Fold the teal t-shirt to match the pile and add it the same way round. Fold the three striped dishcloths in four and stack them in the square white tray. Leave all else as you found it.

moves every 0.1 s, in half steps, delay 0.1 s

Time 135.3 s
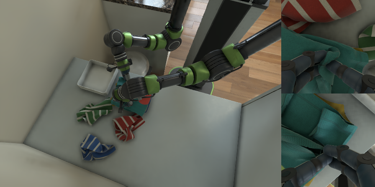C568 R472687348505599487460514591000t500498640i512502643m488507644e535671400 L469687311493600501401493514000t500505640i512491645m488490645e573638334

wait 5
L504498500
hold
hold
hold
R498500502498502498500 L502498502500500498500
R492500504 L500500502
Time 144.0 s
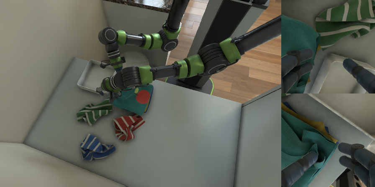C568 R462689353504599487467513594032t500475646i512524647m488524647e530671400 L449681321466594500406466500046t500532646i512469647m488469647e569635340

hold
hold
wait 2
L504494500
R502500500502500502500 L506492496
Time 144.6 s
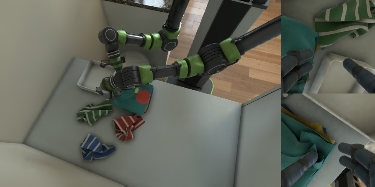C568 R462689354502599489468511594032t500475646i512524647m488524647e530671400 L449680321466594500406466500046t500532646i512469647m488469647e569635340

R502500500506500504500 L510486491
R500502500510502505500 L513482485
R500502502512502505500 L515478479
R498504504514502507500 L519476475
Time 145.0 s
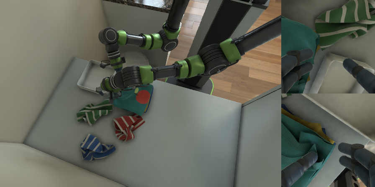C568 R462689354501600491468508594032t500475646i512524647m488524647e530671400 L450678320466594500406466500046t500532646i512469647m488469647e570636339

R494504506515502509500 L520476473
R492502506517502509500 L524478471
R490502509515502509500 L526480470
R489500511514504507500 L528482470
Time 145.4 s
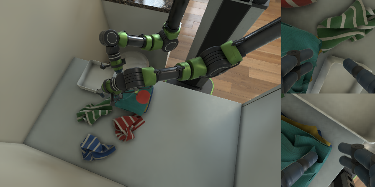C568 R461690355497600499469500595032t500475646i512524647m488524647e530671399 L452675316466594500406466500046t500532646i512469647m488469647e571637338

R483502517510506505500 L528482468
R475500521506508504500 L528482468
R469500524500508502500 L528486466
R465496524498510500500 L526486466
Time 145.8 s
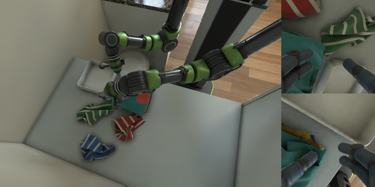C568 R458690357494600506471493596032t500475646i512524647m488524647e529671398 L456672311466594500406466500046t500532646i512469647m488469647e574639336

R467488520494510496500 L526488464
R469478514492512496500 L524488465
R472470508488512495500 L524490465
R474462504488514497500 L524490465
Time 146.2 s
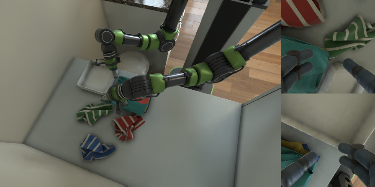C568 R452689360495600504477495597032t500475646i512524647m488524647e525670398 L460671305466594500406466500046t500532646i512469647m488469647e576641333

R482460501490514497500 L526490464500504500500
R488460499494514498500 L526490464500508500500
R492460496496516498500 L528488464500510500500
R494460494498516500500 L528488464500512500500
